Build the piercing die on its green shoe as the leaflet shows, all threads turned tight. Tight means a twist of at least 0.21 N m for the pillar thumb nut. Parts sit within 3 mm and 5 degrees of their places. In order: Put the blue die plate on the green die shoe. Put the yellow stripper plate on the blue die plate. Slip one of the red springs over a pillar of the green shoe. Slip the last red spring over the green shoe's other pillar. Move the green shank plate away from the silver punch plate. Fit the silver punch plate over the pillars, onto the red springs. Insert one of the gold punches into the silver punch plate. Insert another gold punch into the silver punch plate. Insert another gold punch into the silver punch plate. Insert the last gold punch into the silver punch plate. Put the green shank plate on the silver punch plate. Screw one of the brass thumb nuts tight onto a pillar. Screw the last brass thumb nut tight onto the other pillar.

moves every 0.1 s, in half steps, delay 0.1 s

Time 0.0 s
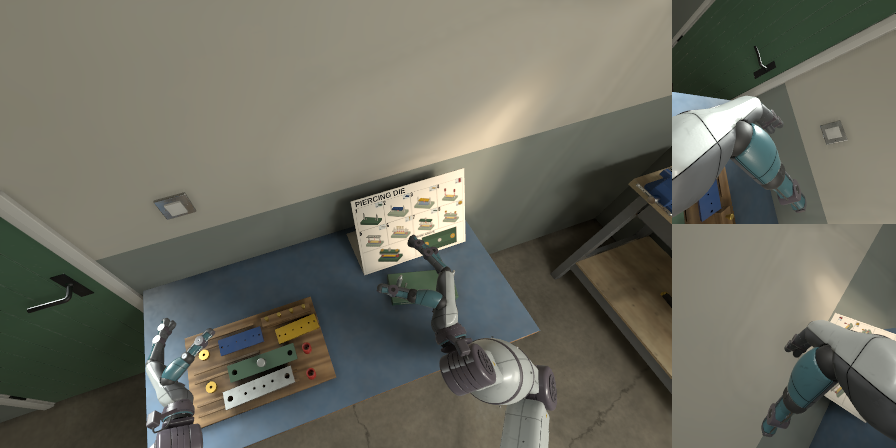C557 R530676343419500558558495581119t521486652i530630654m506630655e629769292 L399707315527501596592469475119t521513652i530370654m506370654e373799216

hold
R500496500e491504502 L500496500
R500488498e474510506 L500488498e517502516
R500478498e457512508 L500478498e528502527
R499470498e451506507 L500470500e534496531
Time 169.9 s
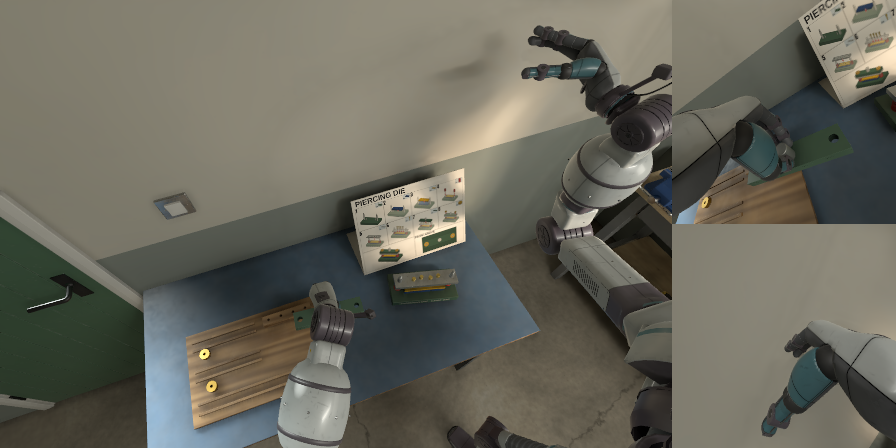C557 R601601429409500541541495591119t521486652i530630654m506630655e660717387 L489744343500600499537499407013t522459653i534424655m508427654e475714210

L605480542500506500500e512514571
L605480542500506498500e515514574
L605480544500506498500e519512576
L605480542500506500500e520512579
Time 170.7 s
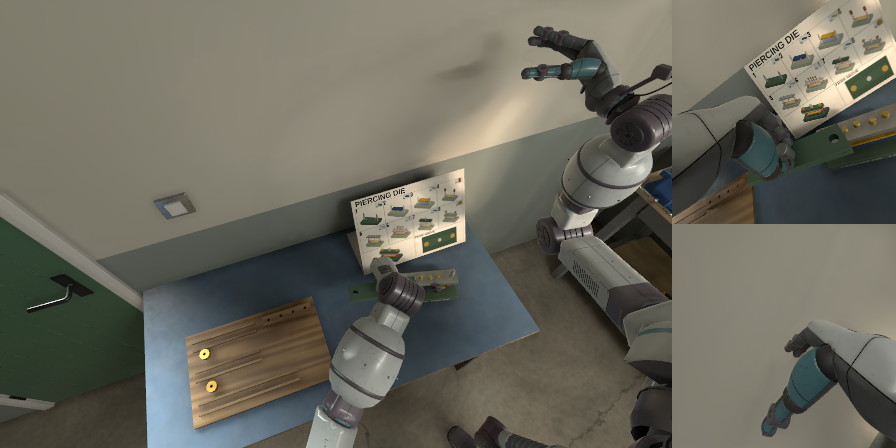C557 R601602430409500541541495591119t521486652i530630654m506630655e660717388 L532741360500600500529500404013t522459653i534424655m508427654e485721242

L605480544500506500500e539502585
L601482541500506500500e540502582
L596482535500506498500e541502578
L583482532e538500567
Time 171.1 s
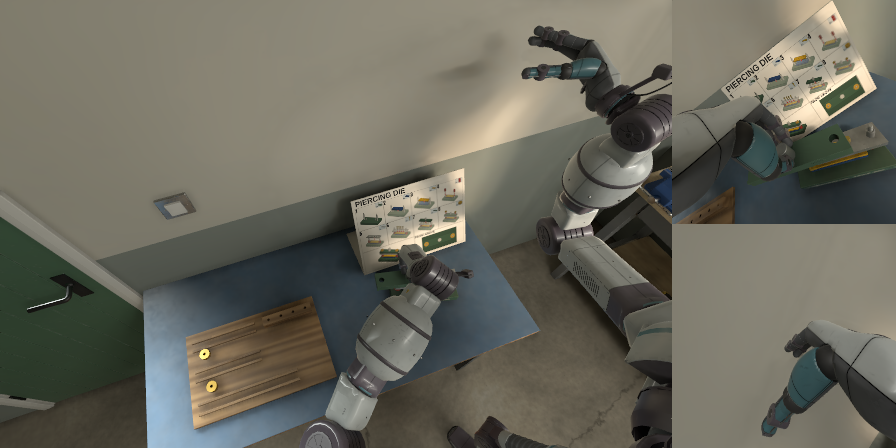C557 R601602430409500541541495591119t521486652i530630654m506630655e660717388 L553740369500600499526499403013t522459653i534424655m508427654e493721259

L568486526502504500500e533498553
L543496517e521500532
L521504505e509504513
L506504499e504506501
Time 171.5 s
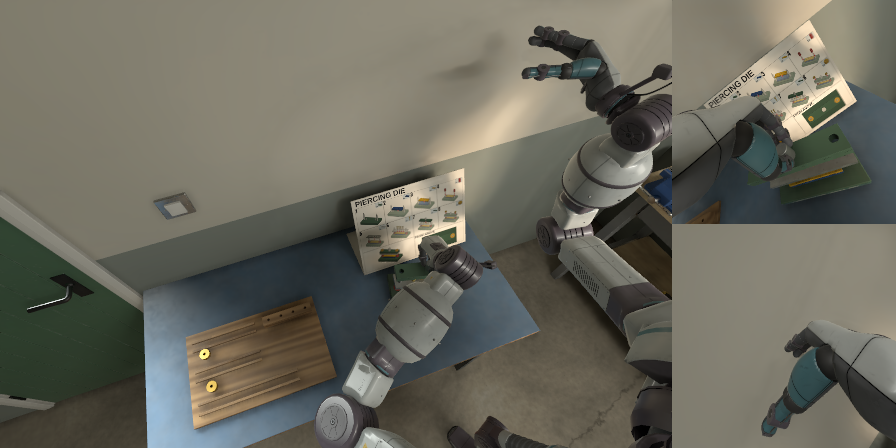C557 R602602430409500541541495591119t521486652i530630654m506630655e660717388 L565740374500600500524500403013t522459653i534424655m508427654e498722266

Le500502500
hold
hold
hold
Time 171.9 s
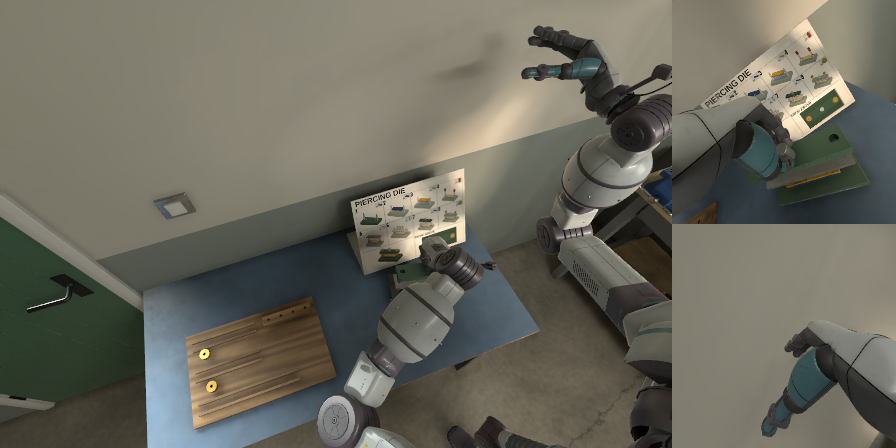C557 R601602430409500541541495591119t521486652i530630654m506630655e660717388 L565742374500600500524500403013t522459653i534424655m508427654e499723266

hold
hold
hold
hold
L501488496
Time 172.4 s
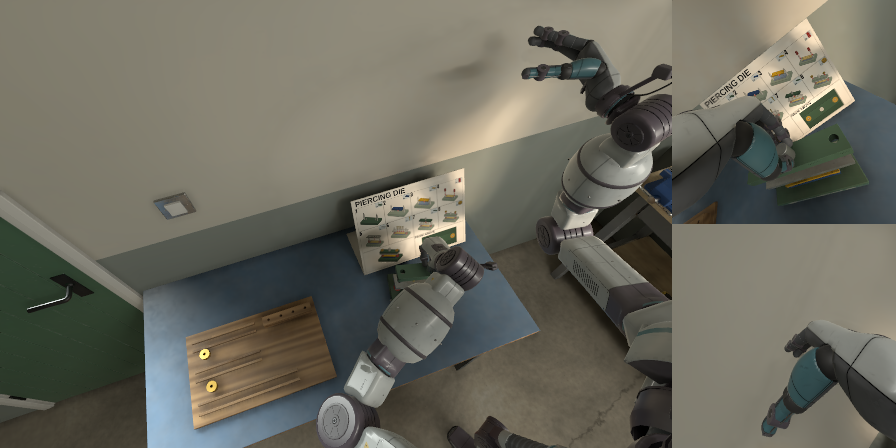C557 R601602430409500541541495591119t521486652i530630654m506630655e660717388 L565742374500600500524500403013t522459653i534424655m508427654e499723266

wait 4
L502488499
hold
hold
hold
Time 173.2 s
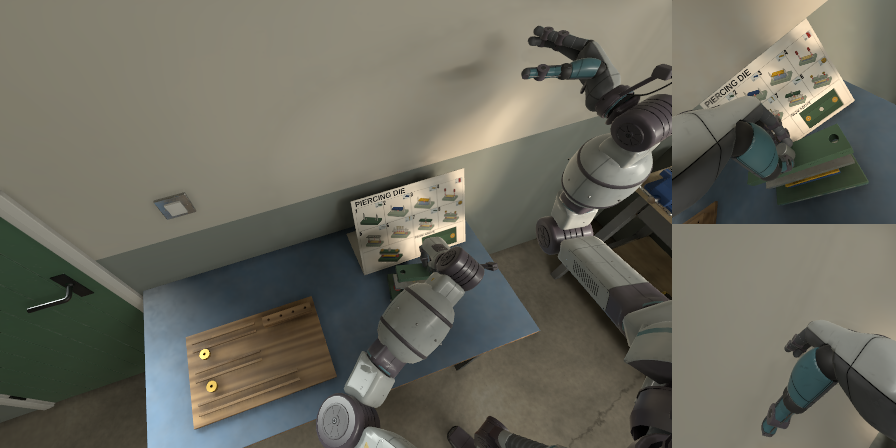C557 R601602430409500541541495591119t521486652i530630654m506630655e660717388 L565741374500600500524500403013t522459653i534424655m508427654e499723266

hold
L500494498504500501500
L501498496505500503500
L501502496507500504500
L501500496507500504500
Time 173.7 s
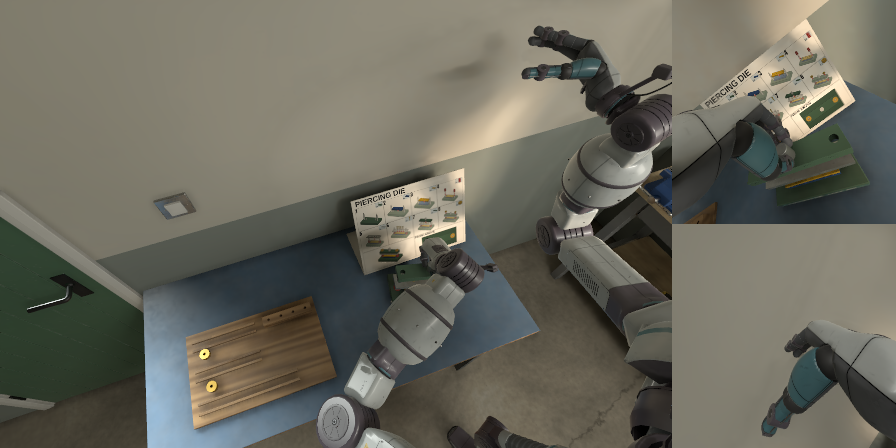C557 R601602430409500541541495591119t521486652i530630654m506630655e660717388 L565743374499600502524502403013t522459653i534424655m508427654e499724264

L501500496
L501500496
L500500498
L500500498
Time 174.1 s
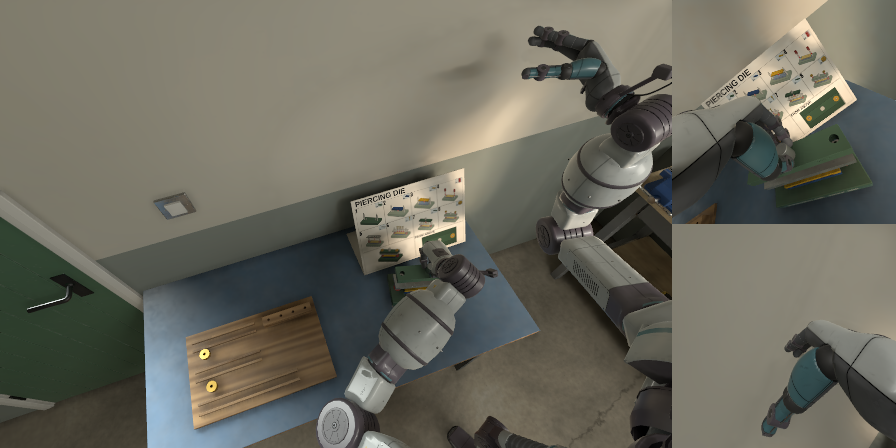C557 R601602430409500541541495591119t521486652i530630654m506630655e660717388 L565745373498600505524505403013t522459653i534424655m508427654e499726263

L500500498e499500496
L500500498e497500495
L500502498e499500496
L500502498e499502498
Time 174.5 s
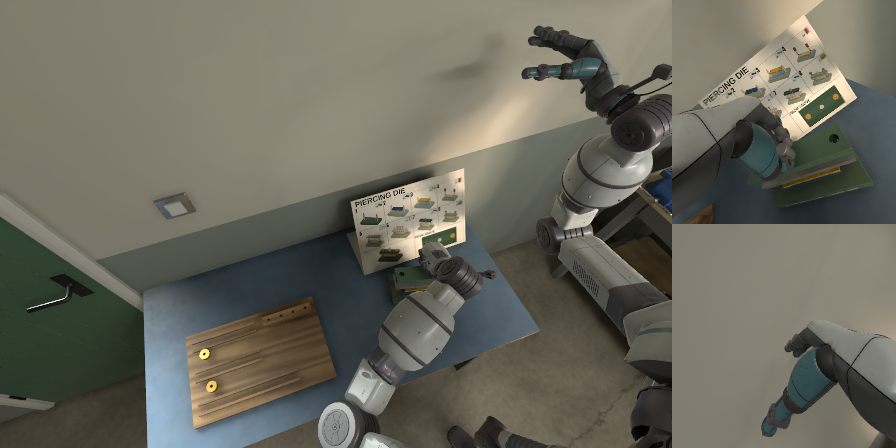C557 R602601430409500541541495591119t521486652i530630654m506630655e660717387 L565747374498600505524505403013t522459653i534424655m508427654e499727262

L500500498e499502498
L502500499e499502498
L502500499e499502498
L500500498e499502498
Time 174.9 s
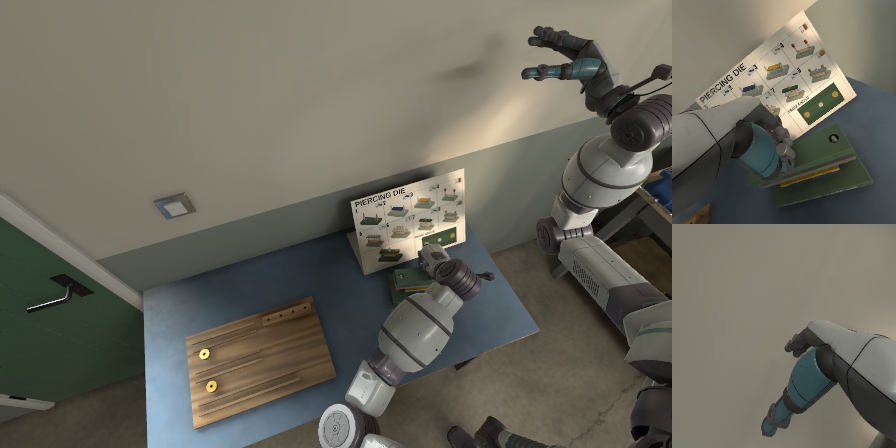C557 R601602430409500541541495591119t521486652i530630654m506630655e660717388 L565750374498600505524505403013t523459653i534424655m508427654e499728261

L500500498e499502496
L500500498e499502496
L500500498e499500498
L500502498e499502498
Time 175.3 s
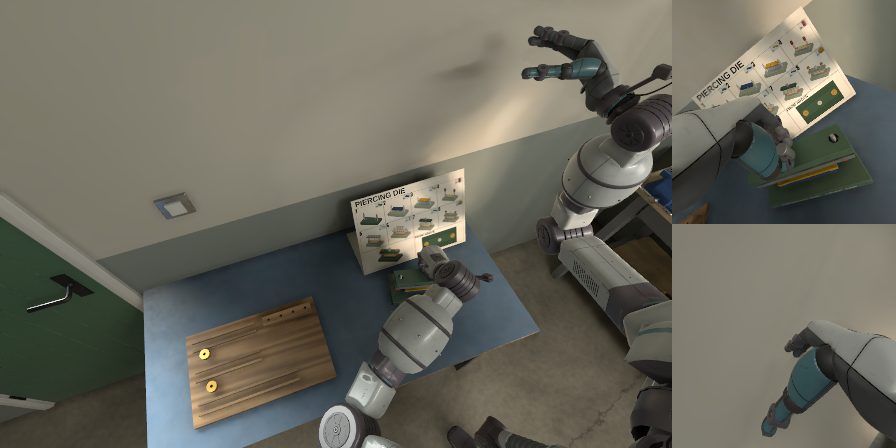C557 R602601430409500541541495591119t521486652i530630654m506630655e660717387 L565752374498600505524505403013t523459653i534424655m508427654e499729260

L502502499e499502498
L502498499e499500498
Le499500498
hold
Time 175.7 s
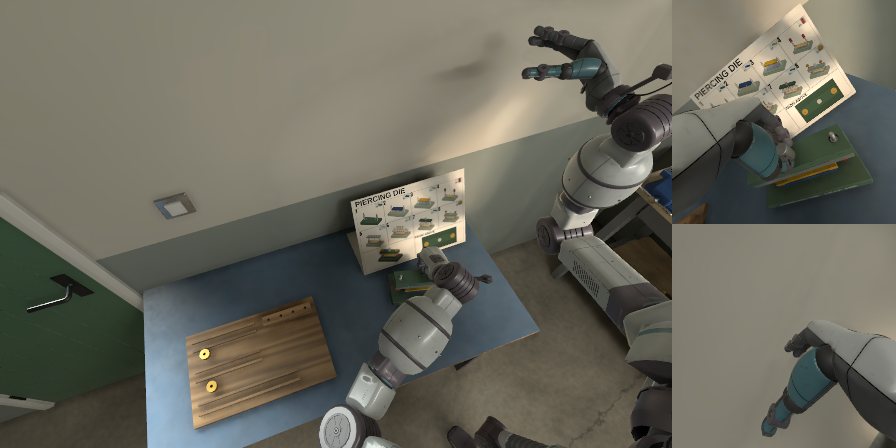C557 R602601429409500541541495591119t521486652i530630654m506630655e660717387 L565754374498600505524505403013t522459653i534424655m508427654e500729260

hold
L500490500
hold
hold
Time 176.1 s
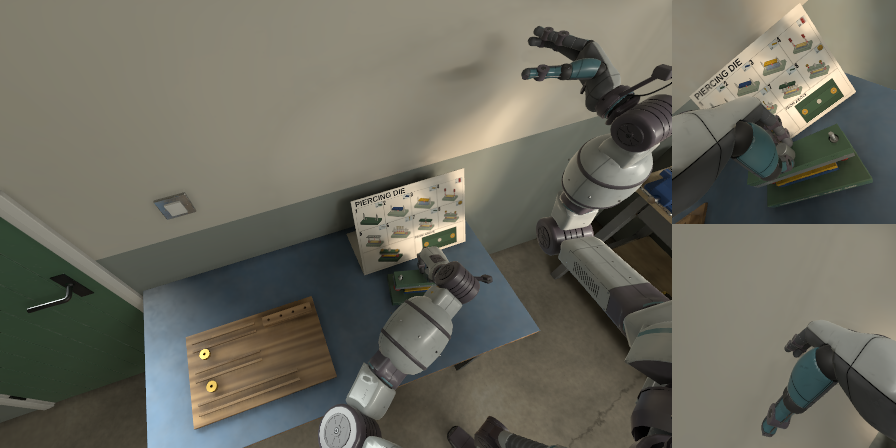C557 R601602430409500541541495591119t521486652i530630654m506630655e660717387 L565754374498600504524505403013t522459653i534424655m508427654e500729260

L500490498
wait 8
L500498498t502472489i497515494m499513493
Lt501488496i499506498m500506497
L500498498t500501500i500499500m501500500
Lm501499500
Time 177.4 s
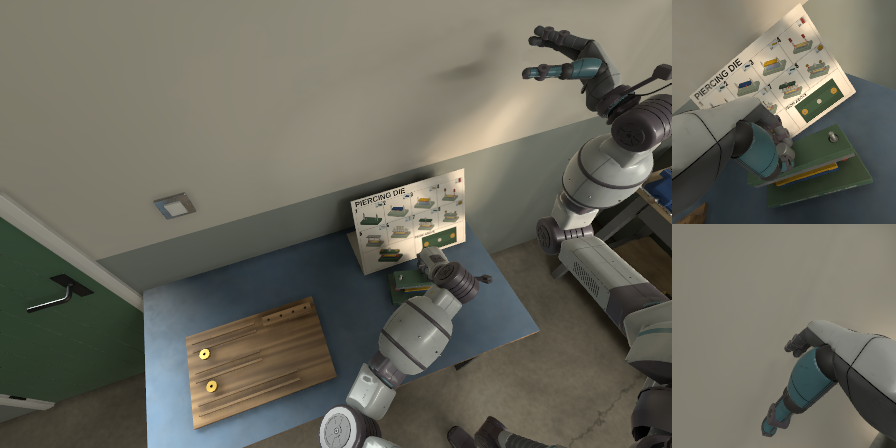C557 R602601429409500541541495591119t521486652i530630654m506630655e660717387 L565754374498600505524505403014t522459653i534423655m508427654e500729260

Lt500501500m500499500
Li499500500
Lt500502500i500498500m500498500
Lt499505500i500495500m500493500
Lt499508500i500492499m500489499
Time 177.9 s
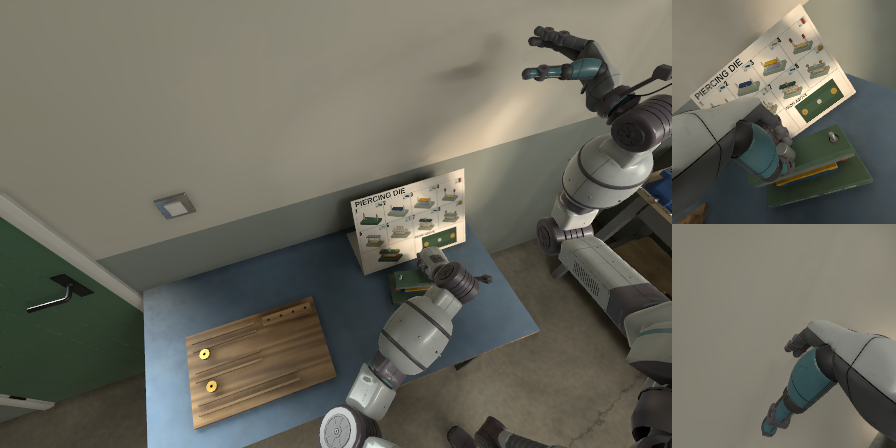C557 R602602429409500541541495591119t521486652i530630654m506630655e660717387 L565754374498600505524505403022t523463653i534420655m508423655e500729260

Lt499505500i499495499
Li500499500m501497500
hold
L500498500t500501500i500500501m500500501
L500478500i500499500
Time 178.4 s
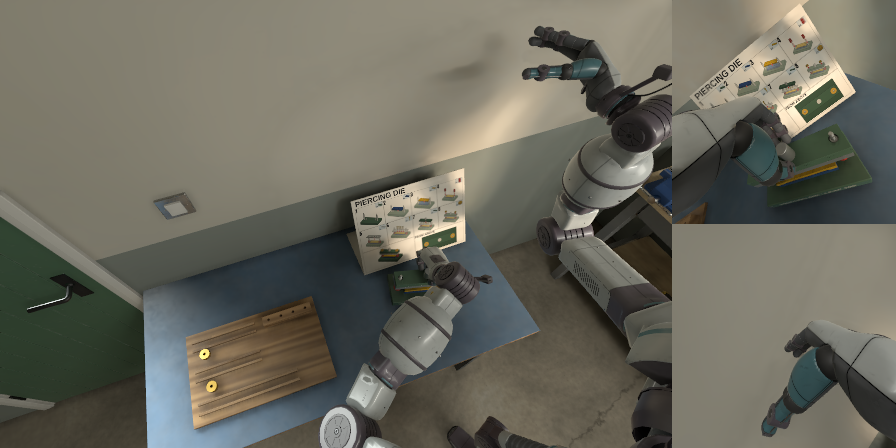C557 R602602429409500541541495591119t521486652i530630654m506630655e660717387 L565754373498600505524505403032t522468653i534416655m509415654e500729260

L500452498
L499438498
L498440500
L500462500
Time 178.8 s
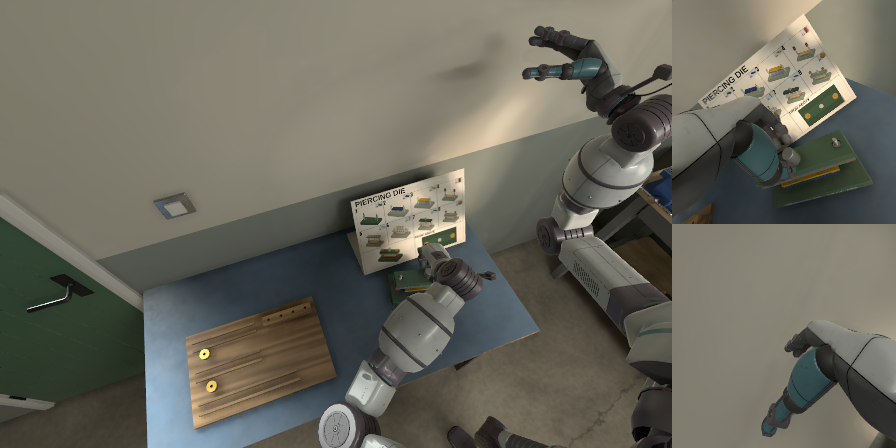C557 R602601429409500541541495591119t521486652i530630654m506630655e660717387 L565745373498600505524505403034t522469653i534415655m509415655e499725263

L500482502
hold
L500498500
hold
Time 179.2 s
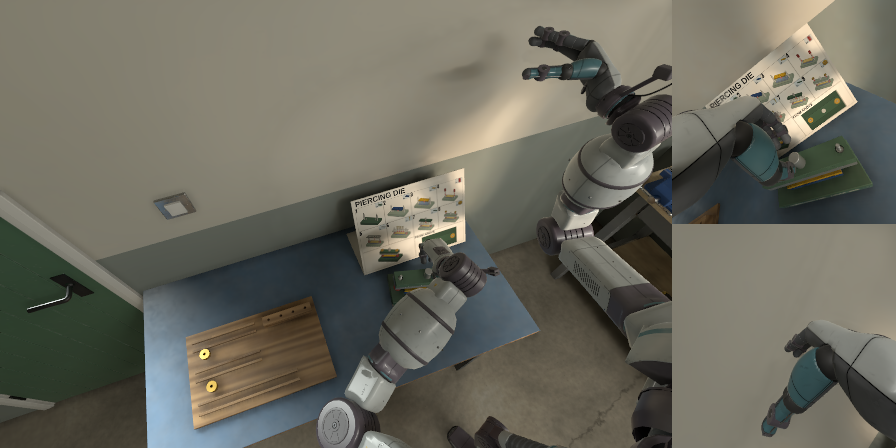C557 R602602429409500541541495591119t521486652i530630654m506630655e660717387 L565741373498600505524505403034t522469653i534415655m509415655e499724264

hold
hold
L500502502
hold
L500500502
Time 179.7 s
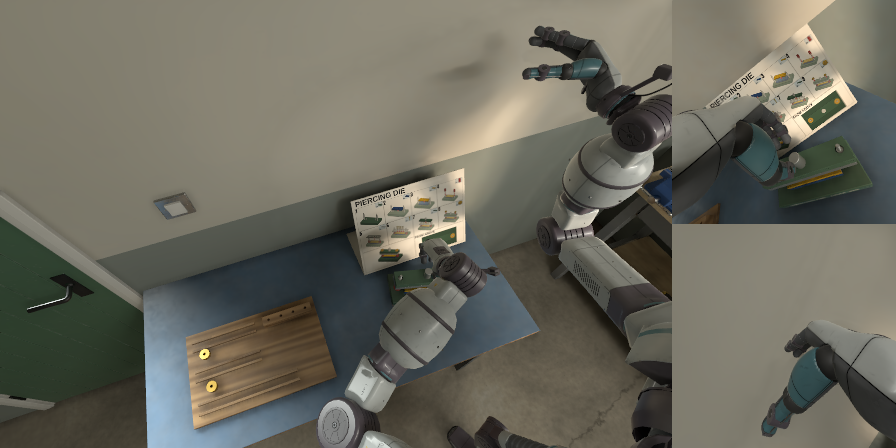C557 R602601429409500541541495591119t521486652i530630654m506630655e660717387 L565741373498600505524505403034t522469653i534415655m509415655e499724264

hold
hold
Lt500501500i500499500
Lt499508502i498490502m500509494
Lt499523503i496474503m499523477
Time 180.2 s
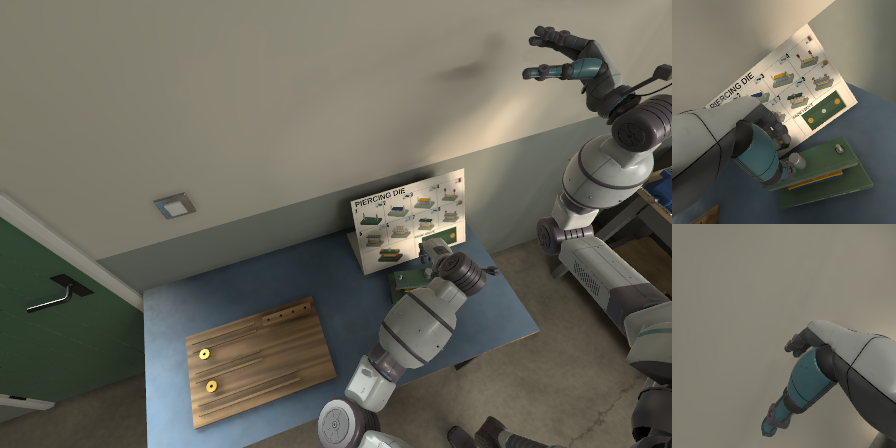C557 R602601429409500541541495591119t521486652i530630654m506630655e660717387 L565741374498600505524505403035t522469653i534414655m509415655e499724264

Lt500536500i492464500m499531454
Lt501536497i493468496m499522452
Li493481495m501507464
Li495492497m501500483
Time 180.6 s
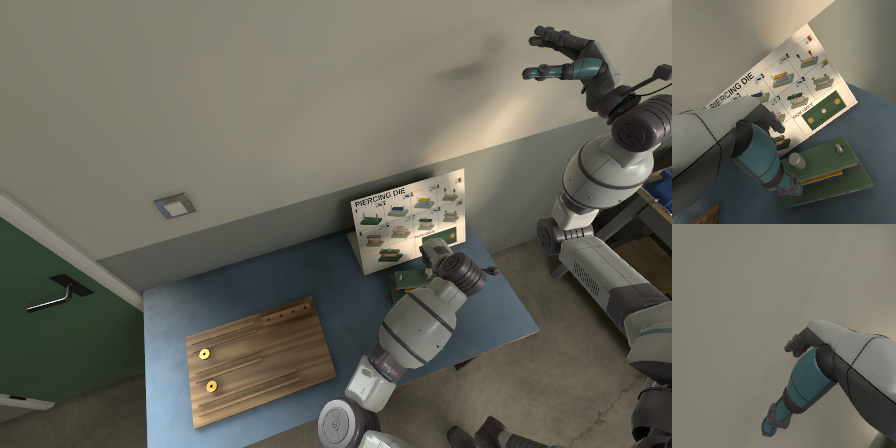C557 R602601429409500541541495591119t521486652i530630654m506630655e660717387 L565741374498600505524505403076t521507654i526376655m507447605e499724264

Lm501499492
hold
hold
hold
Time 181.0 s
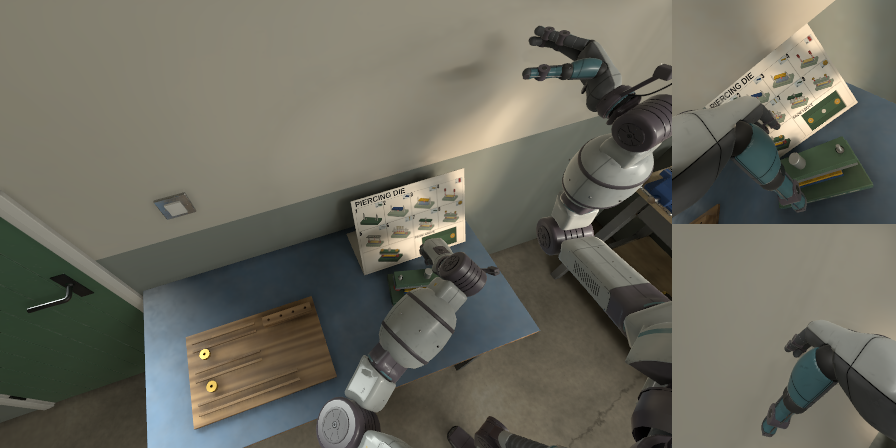C557 R602601429409500541541495591119t521486652i530630654m506630655e660717387 L565741374498600505524505403085t522513652i522371653m509446593e499724264

hold
L487488493500498500500t500494501i500509502e489488495
L470478487500494500500t500490501i500512502e480484487
L441486473500486500500t499488501i499514501e470490462
L415508459500482498500t499488500i499512500e465504438
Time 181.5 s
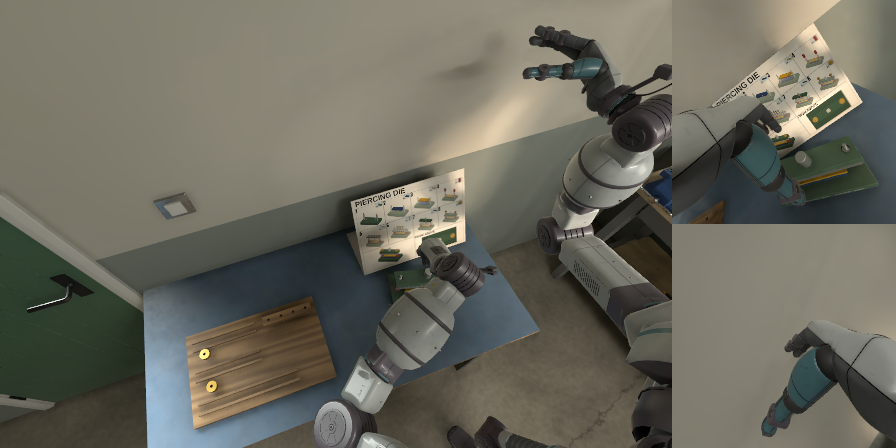C557 R602601429409500541541495591119t521486652i530630654m506630655e660717387 L559739371497600505528505404069t522504653i522383655m509446593e495722261

L401518452500478498500t500489500i500511500e461508423
L396518453498478500500t500489500i500510500
L400516453498478500500t500489500i500511500
L400518453498478500500t500489500i500511500
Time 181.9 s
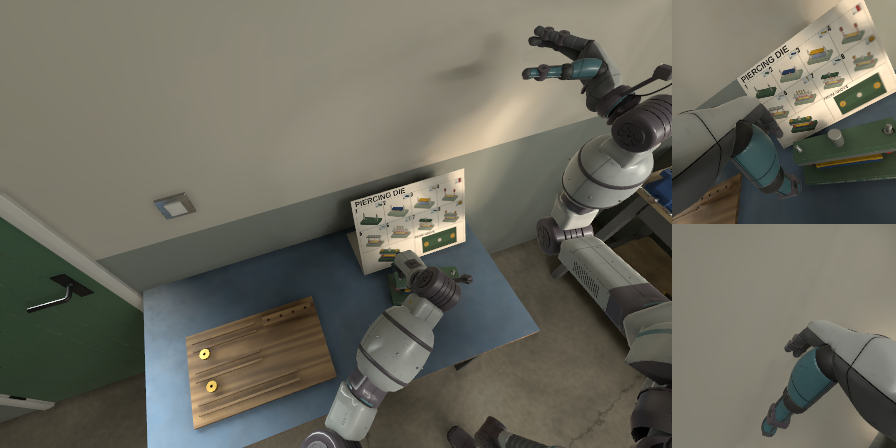C557 R601601429409500541541495591119t521486652i530630654m506630655e660717388 L539742361498600504543505410049t521490653i521396655m509446593e488724245

L400520453498478500500t500490500i500511500e473498424
L398516453498478501500t500490500i500510500e473490426
L398518453498478501500t500491500i500505500e476490427
L400520453500478500500t500499500i500503500e480496427
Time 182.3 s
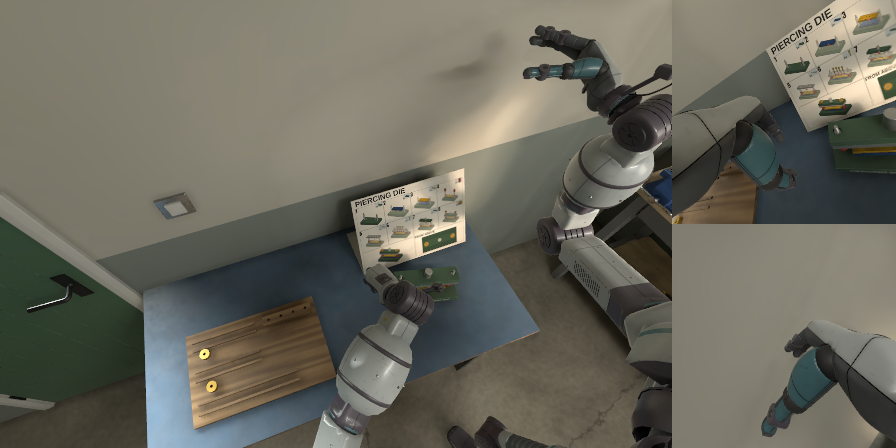C557 R602601429409500541541495591119t521486652i530630654m506630655e660717387 L518746352497600503556504417031t521478653i522408655m509446593e482723229

L400518453500478500500t501489498i502515497m500500498e482494430
L400518453500478500500t500500499i500502500m500500501e485492433
L400518453498478500500t500497500m500500501e487490435
L398518453498478500500e490490438
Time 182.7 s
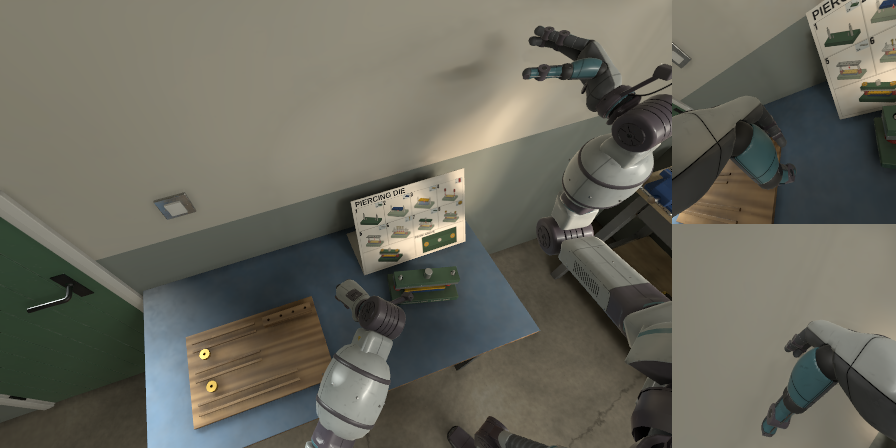C557 R602601429409500541541495591119t521486652i530630654m506630655e660717388 L498750342498600502568503427024t521474652i522413654m509446593e479721215

L398518453500478500500e491488442
L398516453500476500500e493488445
L401518452500476500500e494488447
L400518453500478500500e495488452
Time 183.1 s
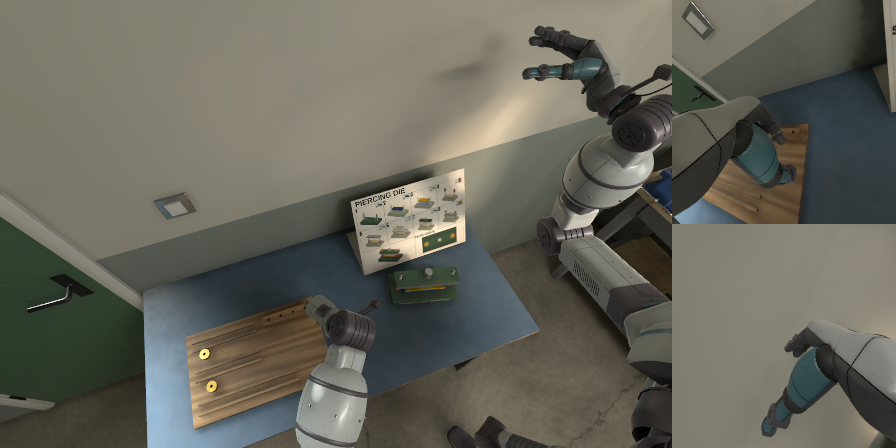C557 R602601429409500541541495591119t521486652i530630654m506630655e660717387 L477753332498600501579502439025t521474653i522411655m509446593e477719203

L400518453500478500500e497488454
L401518452498478500500e498488458
L400516453500478502500e497488462
L398518453500478502500e498488467
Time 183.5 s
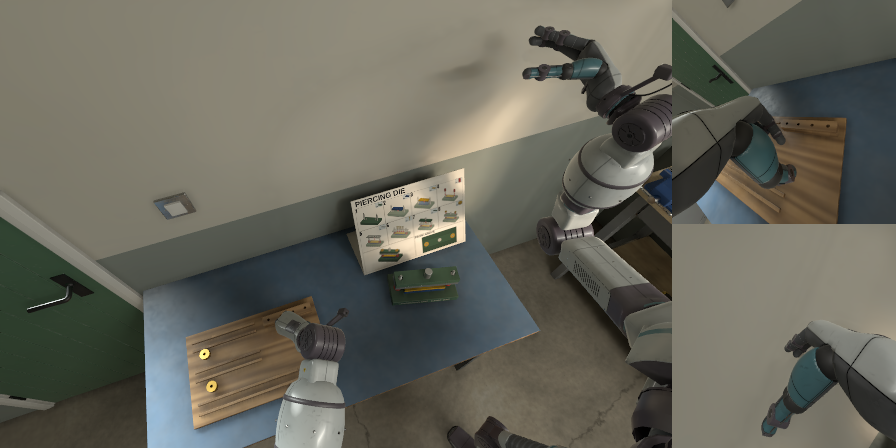C557 R602601429409500541541495591119t521486652i530630654m506630655e660717387 L456756323498600501588502452025t521474653i522411655m509446593e477716194

L401520452500478500500e499492471
L398516453500478500500e498490475
L400518453500478500500e499492479
L398518453500478500500e500492484
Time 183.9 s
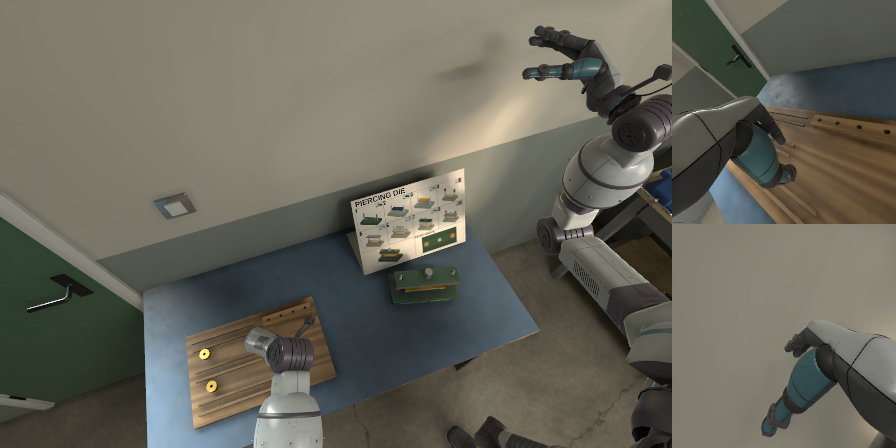C557 R602602429409500541541495591119t521486652i530630654m506630655e660717388 L436761313499600500594501466025t521474653i522411655m509446593e476715189

L398516453500478500500e499492487
L401518452500478502500e498494493
L401518452500478502500e499494498
L400516453500478502500e497494503
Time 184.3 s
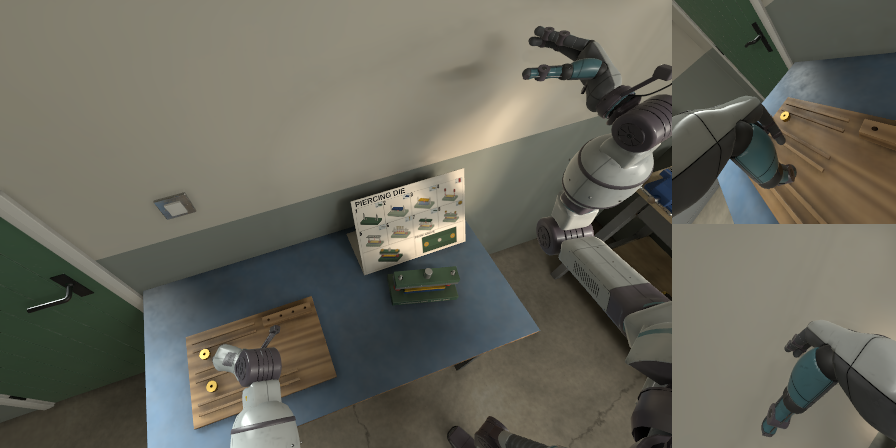C557 R602601429409500541541495591119t521486652i530630654m506630655e660717388 L415764303500600500598500481025t521474653i522411655m509446593e476713188

L400516453500478500500e496494509
L408522455500478500500e497500514
L431522469500484502500e499502512
L461524484500492502500
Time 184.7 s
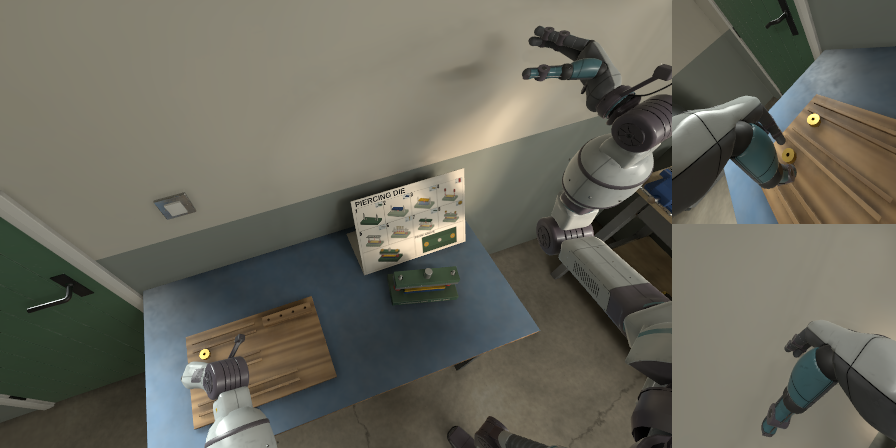C557 R602601429409500541541495591119t521486652i530630654m506630655e660717388 L396768295501600500600499496025t521473653i522411655m509446593e475712190

L487520495
L496508499
L500502500
hold
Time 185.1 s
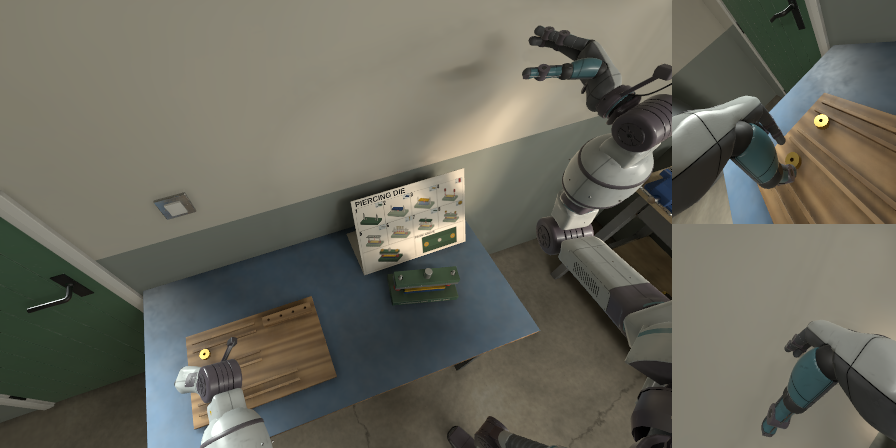C557 R602601429409500541541495591119t521486652i530630654m506630655e660717388 L394771294500600500600500496025t521473653i522411655m509446593e475713191

hold
hold
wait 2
L500512498500498500500
L500526498
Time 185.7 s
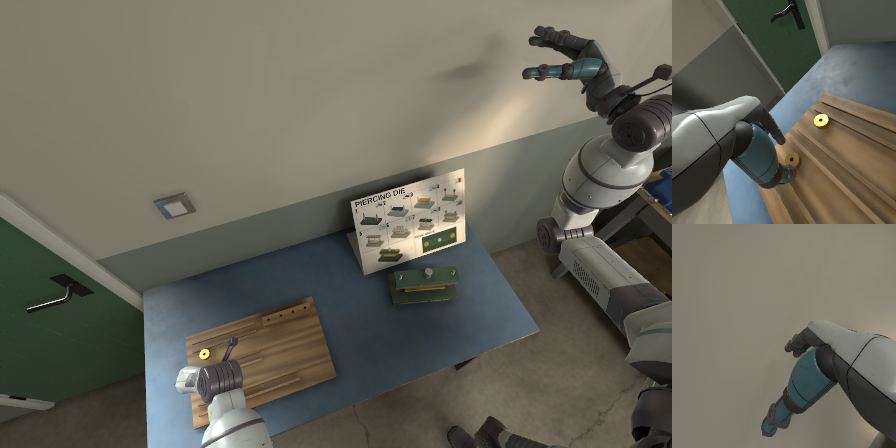C557 R602601429409500541541495591119t521486652i530630654m506630655e660717388 L394771294500600500600500496025t521473653i522411655m509446593e476714191

L500534498
L500528498
L500524500
L500522500
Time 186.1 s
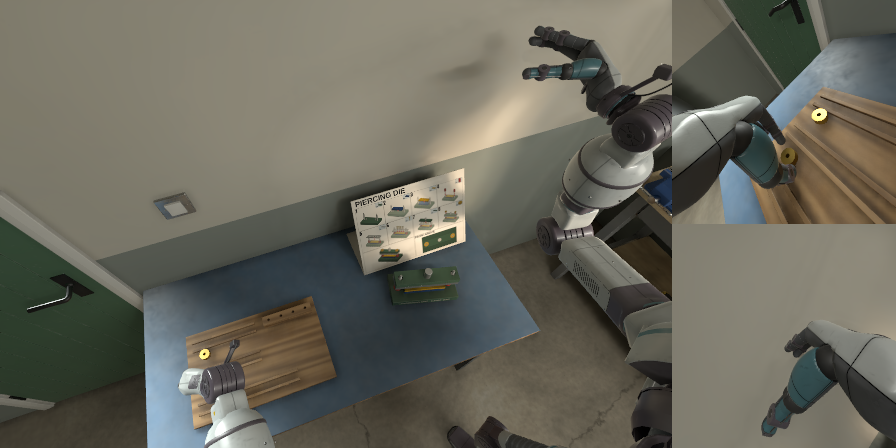C557 R602601429409500541541495591119t521486652i530630654m506630655e660717388 L395777293500600500600500497025t521473653i522411655m509446593e477716191

L500516500
hold
Li500499500
Lt500499500i500502500
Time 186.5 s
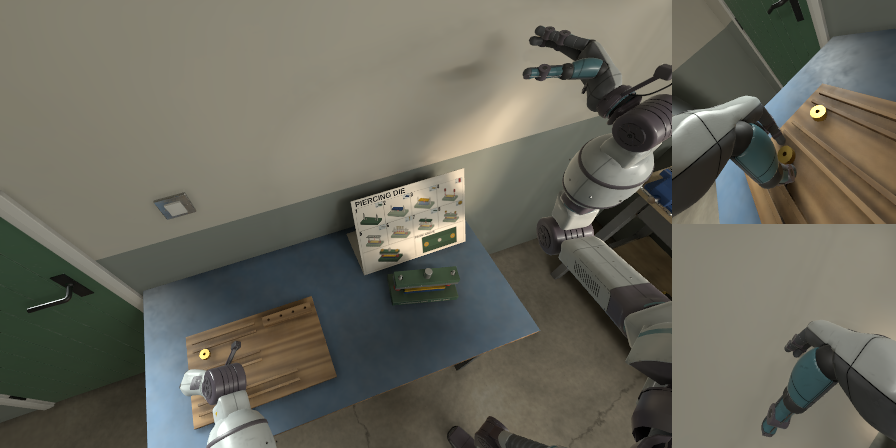C557 R602601429409500541541495591119t521486652i530630654m506630655e660717387 L394779294499600500600501497025t521473653i522411655m509446593e477717191

Lt500496500i501505500
Lt500492500i501509500
Lt500489500i501511500
Lt500498500i500504499
L504506501500500498500t500496499i501508498m500500497
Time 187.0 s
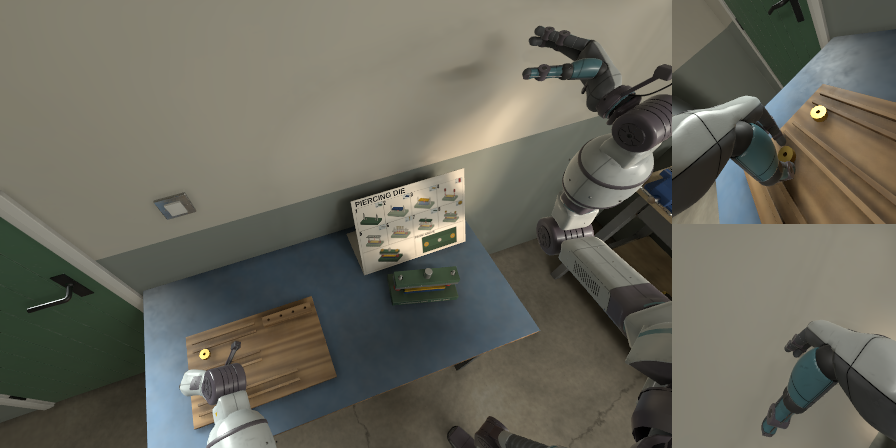C557 R602601429409500541541495591119t521486652i530630654m506630655e660717387 L394779293499600500600501497015t521466653i522415656m509446593e477717191

Lt501494498i502510497m500501496
Lt501489497i502515497
Lm500500496
Lm500500496
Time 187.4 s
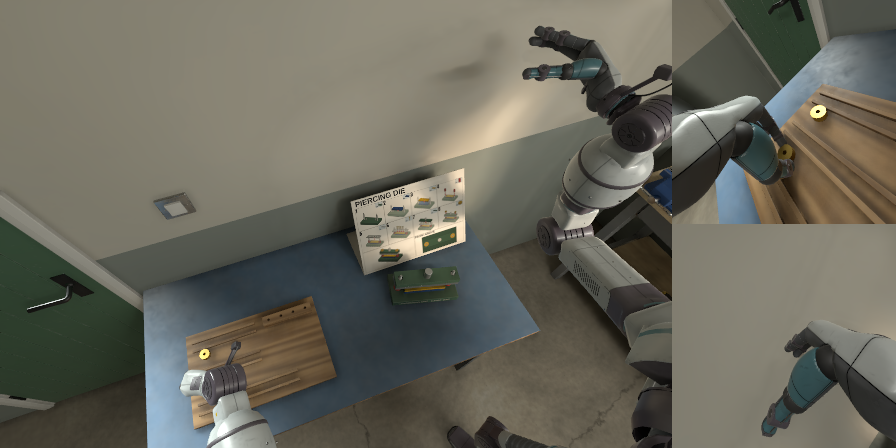C557 R602601429409500541541495591119t521486652i530630654m506630655e660717388 L394779293499600500600501497011t522464652i523418654m509446589e477717191

Lt501491498m500500496
Li502512497m500500496
Lm500500496
L502500500
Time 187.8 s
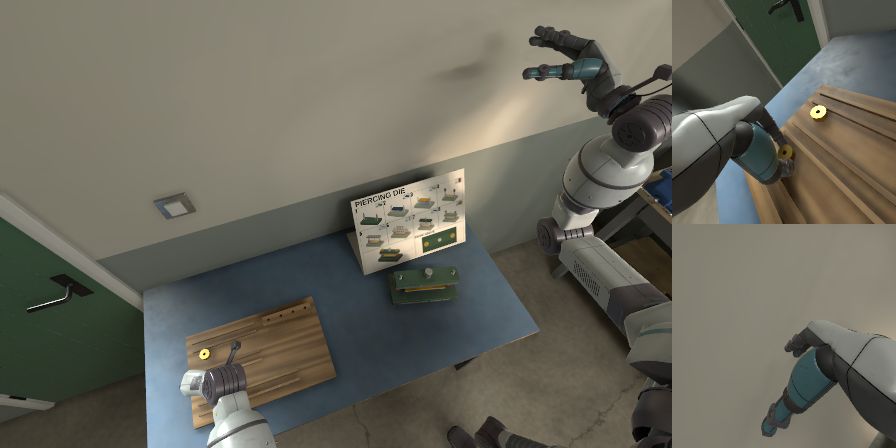C557 R602601429409500541541495591119t521486652i530630654m506630655e660717388 L394779293499600500600501498011t521464652i523418655m509446584e477717191

L504478501m500500496
L509452504500500500500
L523436514502504500500e491476487
L544444523500512500500t501490498m500498498
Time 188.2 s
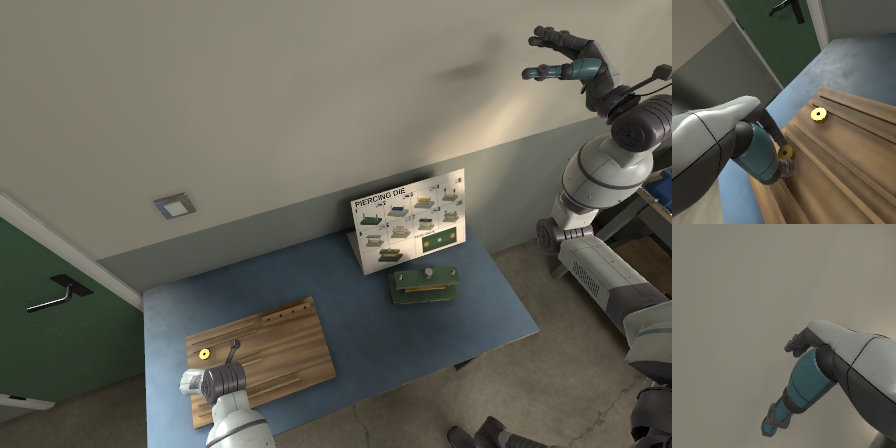C557 R601601429409500541541495591119t521486652i530630654m506630655e660717388 L395773294499600501600501497011t521464652i523419655m509446580e476714190

L567462537500520500500
L587476548500526500500
L597486552500528498500
L598484554500528498500e500500500
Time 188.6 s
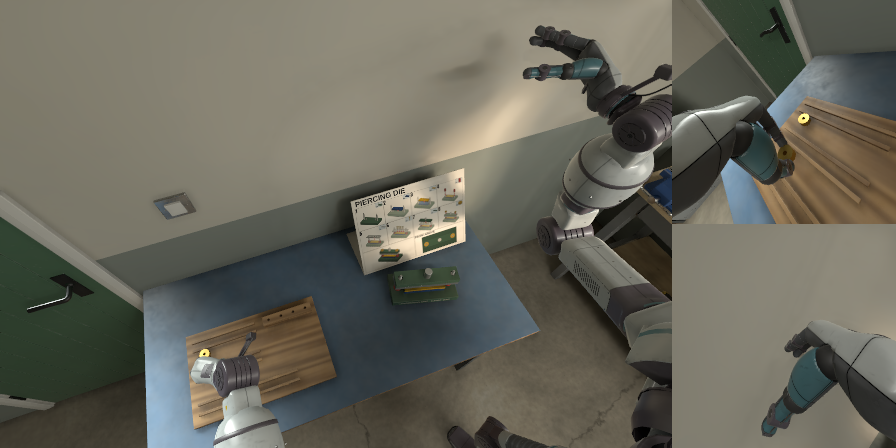C557 R602601429409500541541495591119t521486652i530630654m506630655e660717388 L410766302498600501598502483012t521464653i523419654m509444578e476714187

L598484554500528498500e499500506
L598484554500526500500e500502510
L599486552498526500500
L598484554500528498500
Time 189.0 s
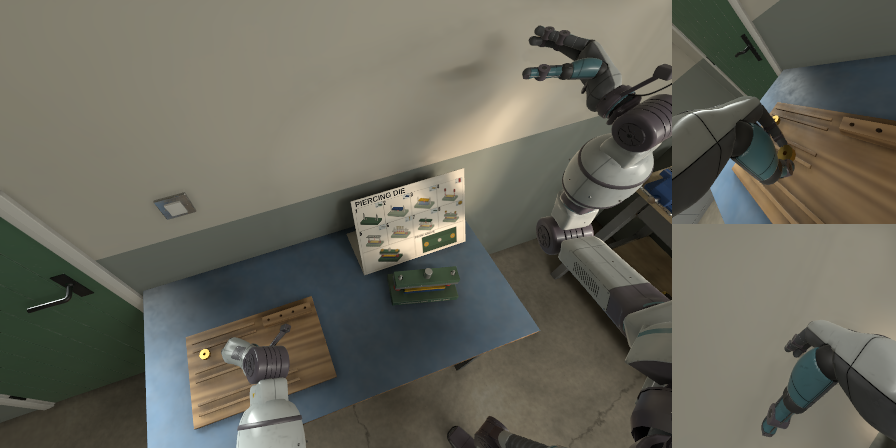C557 R602601429409500541541495591119t521486652i530630654m506630654e660717388 L430763313498600501593502464013t521464653i523419654m509444578e476715189

L598486554500528498500
L599486552500528498500e500506527
L599484552500528498500e499504531
L598484554500528498500e500506535
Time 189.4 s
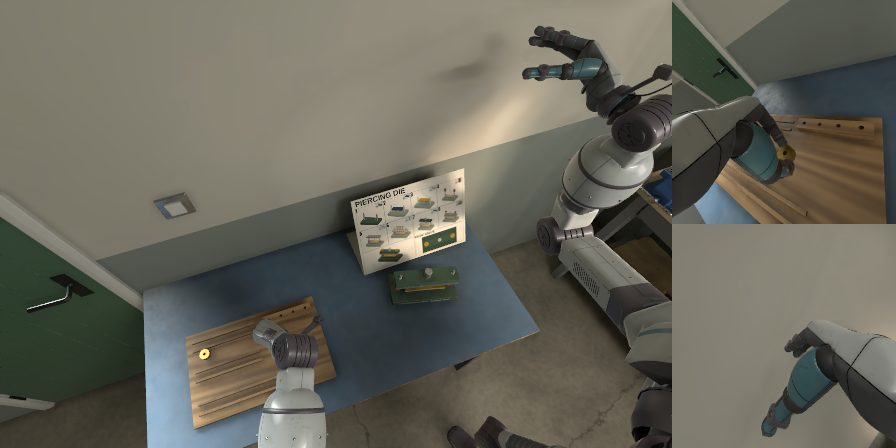C557 R602601429409500541541495591119t521486652i530630654m506630655e660717388 L450759324499600501585502447013t521464653i523419654m509444578e476716194

L598488554499528498500e503510540
L596486554500528500500e502510544
L597484552500526500500e503510546
L599486552500526498500e504510550
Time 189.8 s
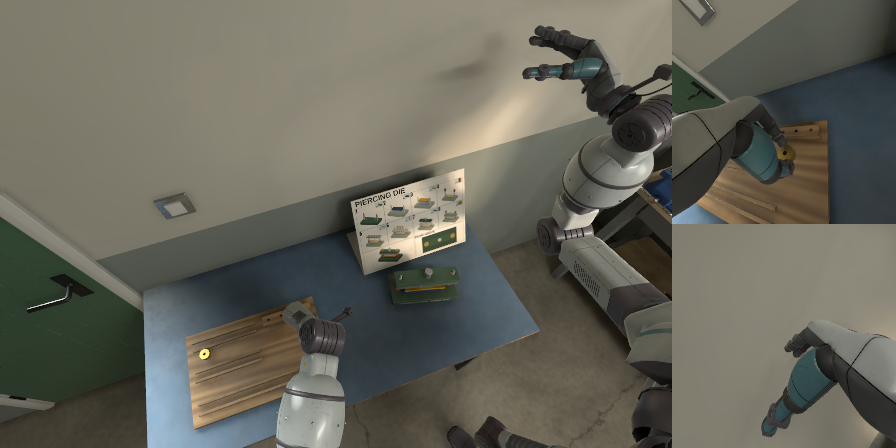C557 R602601429409500541541495591119t521486652i530630654m506630655e660717387 L470756335499600501572502431012t521464653i523419654m509444578e477719203

L598482554500528498500e504508552
L598484554500528498500t502489498i501510498e505508557
L599488552500528500500e508510560
L596482554500528500500e510506562
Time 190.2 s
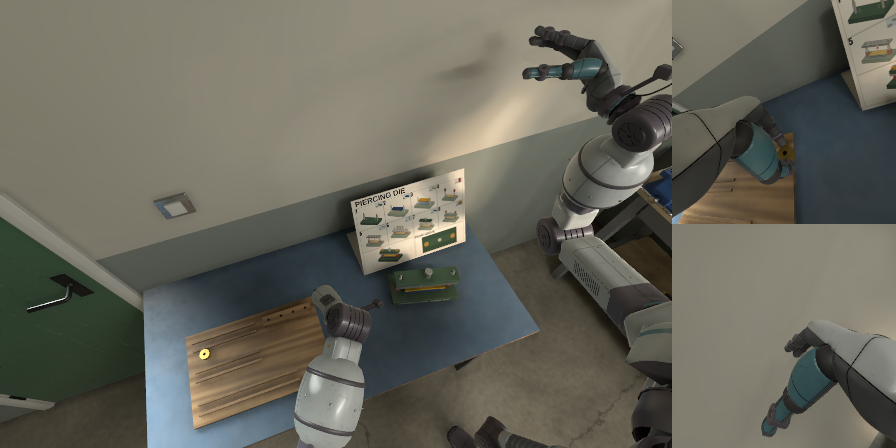C557 R602602429409500541541495591119t521486652i530630654m506630655e660717388 L491754345500600501558501419012t521464653i523419655m509444578e478720215

L599484552500528498500e511506564
L599486552500528498500e513506567
L599484552500526498500e514504569
L598484554500526500500e518500572
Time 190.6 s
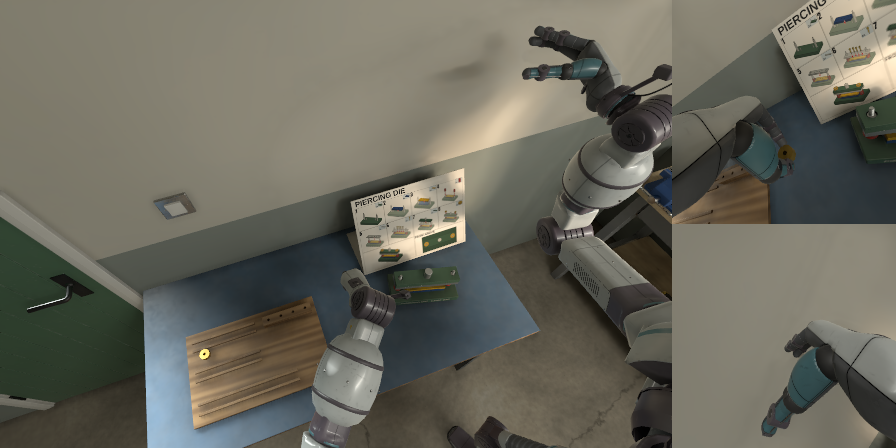C557 R602601429409500541541495591119t521486652i530630654m506630655e660717388 L511750356500600501541501409012t521464653i523419655m509444578e481721228

L599486552500528500500
L597484552500528500500
L597484552500528498500
L591486550500526498500
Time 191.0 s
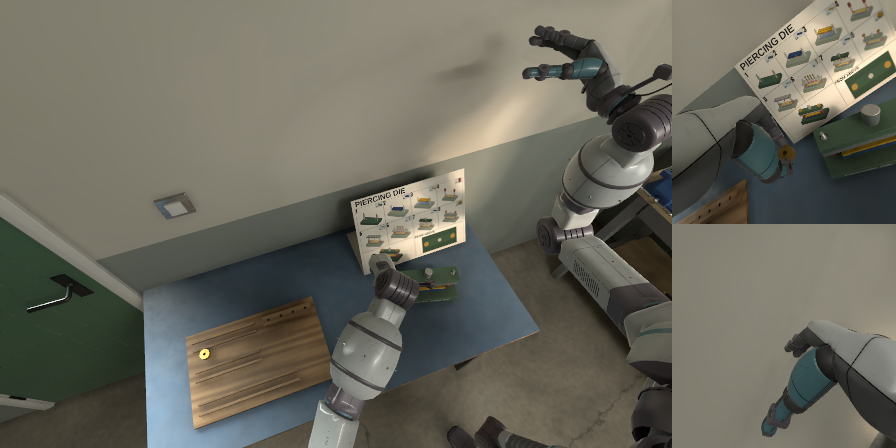C557 R602601429409500541541495591119t521486652i530630654m506630655e660717388 L531747367500600500522500403012t522464653i523419655m509444578e486721244

L565500536500518498500e519498548
L537512519500510498500
L513514505
L504508501
